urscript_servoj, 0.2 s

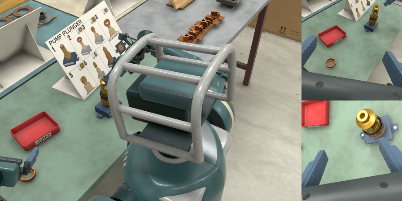R joints 29 65 -6 120 -104 85 39, 465 -324 225, 55 26 -80, 0 -95 -31, 85. L joints 40 53 4 132 -81 79 -8, 388 181 374, 49 -77 -40, -87 -48 -15, 110. Torso joints 414. Base. Camera -194 427 1027, 40 -61 -69, -84 -54 -1
servoj([0.5015, 1.1331, -0.0971, 2.0971, -1.8223, 1.4914, 0.6832]) # right
rq_move(58) # right
servoj([0.6987, 0.9256, 0.0753, 2.2965, -1.4204, 1.3785, -0.1385]) # left
rq_move(0) # left
set_torso([0.414])
set_base([0.000, 0.000, 0.0000])

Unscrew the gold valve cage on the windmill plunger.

servoj([0.7273, 1.0613, -0.2879, 1.9892, -1.8638, 1.6532, 0.7599]) # right
servoj([0.7003, 0.9257, 0.0751, 2.2954, -1.4186, 1.3792, -0.1385]) # left
